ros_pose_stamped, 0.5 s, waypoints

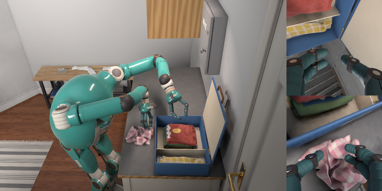R 350 155 65, 38 -41 -83, -1 -90 44, 39, tips 0 -29 146, 12 27 146, -12 27 146. L 571 156 236, 68 -48 -55, 73 49 48, 24, tips 0 21 145, 12 -20 147, -12 -20 147. Base. Camera 940 -883 1187, -41 69 -59, 88 48 -4
right_pose: {position: {x: 0.3504, y: 0.1553, z: 0.0651}, orientation: {x: 0.956, y: 0.037, z: 0.189, w: 0.220}}
right_gripper: {position: 0.0391}
right_thumb: {thumb_x: 0.0000, thumb_y: -0.0288, thumb_z: 0.1457}
right_index: {index_x: 0.0115, index_y: 0.0273, index_z: 0.1464}
right_middle: {middle_x: -0.0115, middle_y: 0.0275, middle_z: 0.1465}
left_pose: {position: {x: 0.5709, y: 0.1556, z: 0.2364}, orientation: {x: 0.505, y: 0.721, z: -0.002, w: 0.475}}
left_gripper: {position: 0.0242}
left_thumb: {thumb_x: 0.0000, thumb_y: 0.0212, thumb_z: 0.1455}
left_index: {index_x: 0.0115, index_y: -0.0201, index_z: 0.1470}
left_middle: {middle_x: -0.0115, middle_y: -0.0200, middle_z: 0.1468}
base: {forward: 0.0000, left: 0.0000, turn_left: 0.000}

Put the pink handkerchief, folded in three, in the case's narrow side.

right_pose: {position: {x: 0.3234, y: 0.1953, z: 0.0782}, orientation: {x: 0.962, y: 0.035, z: 0.180, w: 0.204}}
right_thumb: {thumb_x: 0.0000, thumb_y: -0.0281, thumb_z: 0.1458}
right_index: {index_x: 0.0115, index_y: 0.0266, index_z: 0.1464}
right_middle: {middle_x: -0.0115, middle_y: 0.0268, middle_z: 0.1464}
left_pose: {position: {x: 0.5708, y: 0.1560, z: 0.2372}, orientation: {x: 0.505, y: 0.721, z: -0.002, w: 0.475}}
left_thumb: {thumb_x: 0.0000, thumb_y: 0.0207, thumb_z: 0.1455}
left_index: {index_x: 0.0115, index_y: -0.0202, index_z: 0.1470}
left_middle: {middle_x: -0.0115, middle_y: -0.0210, middle_z: 0.1472}
base: {forward: 0.0001, left: 0.0002, turn_left: 0.000}
